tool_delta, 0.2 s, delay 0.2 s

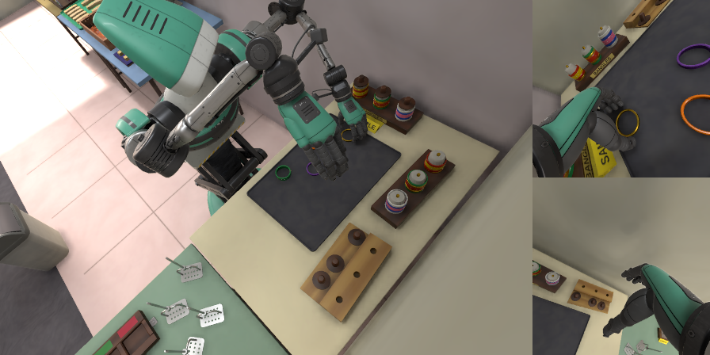R 10 513 355, 0 100 0, 62 0 -79, 96, tips 15 -12 123, 21 106 124, 4 106 125, -13 107 122, -28 104 102. L 128 957 727, 0 100 -2, -50 1 87, 66, tips 15 -6 125, 21 -87 125, 4 -87 125, -12 -87 122, -28 -89 109. Base. Camera 985, -17 85 50, 98 20 0

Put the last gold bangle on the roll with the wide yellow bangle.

R500500500 L499501515501500500476t500494500i500508500m500508500r500508500l500506500 B500500500
